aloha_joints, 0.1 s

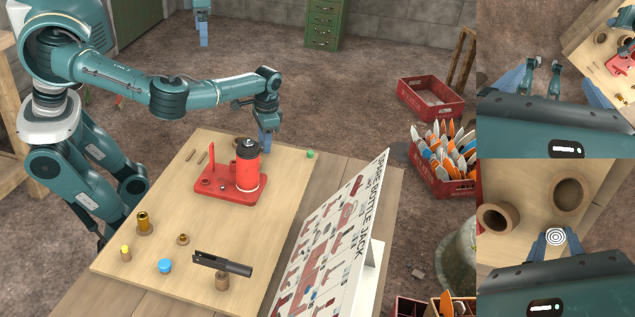R joints 80 38 -91 70 -95 80 29, 560 -262 27, 0 -1 -100, -8 100 -1, 37. L joints 120 4 -99 82 -59 89 -105, 413 -54 287, 0 0 -100, 0 -100 0, 110. Torso joints 401. Base. Camera 296 -1338 828, 14 78 -61, 99 -17 0
[2.101, 0.072, -1.720, 1.430, -1.033, 1.551, -1.830, 1.00, 1.389, 0.665, -1.593, 1.229, -1.665, 1.402, 0.499, 0.34, 0.401, 0.000, 0.000, 0.000]

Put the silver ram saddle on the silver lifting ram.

[2.101, 0.073, -1.720, 1.431, -1.033, 1.550, -1.829, 1.00, 1.394, 0.667, -1.592, 1.233, -1.663, 1.408, 0.500, 0.20, 0.401, 0.000, 0.000, 0.000]
